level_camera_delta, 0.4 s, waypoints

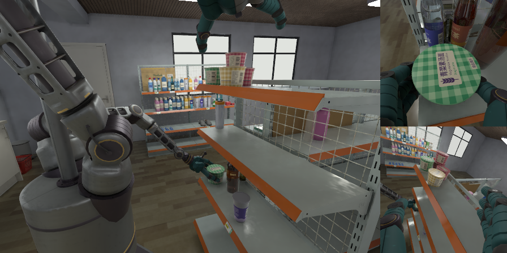R 151 -137 599, 34 31 89, 91 -33 -24, 202, tips 0 -119 232, 37 116 235, 0 116 235, -37 116 235. L 172 766 1240, 79 60 8, 11 -1 -99, 118, tips 0 80 232, 37 -64 234, 0 -67 234, -37 -62 234. Camera 824, -1 28 96, 100 3 0

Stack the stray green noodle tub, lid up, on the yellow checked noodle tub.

R500500501500500500500 L495487500500500499485t500488500i500506500m500506500r500506500
